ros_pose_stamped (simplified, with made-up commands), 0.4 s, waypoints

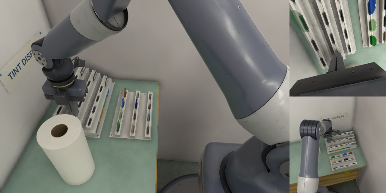R 556 -208 83, -1 1 -100, -100 1 1, 2. Base. Camera 317 182 563, 2 -71 -71, -100 -6 3
pose: {position: {x: 0.5557, y: -0.2081, z: 0.0832}, orientation: {x: -0.703, y: 0.711, z: 0.005, w: 0.001}}
gripper: {position: 0.0019}
base: {forward: 0.0000, left: 0.0000, turn_left: 0.000}

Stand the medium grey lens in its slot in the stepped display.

pose: {position: {x: 0.5555, y: -0.2080, z: 0.0802}, orientation: {x: -0.703, y: 0.711, z: 0.005, w: 0.001}}
gripper: {position: 0.0139}
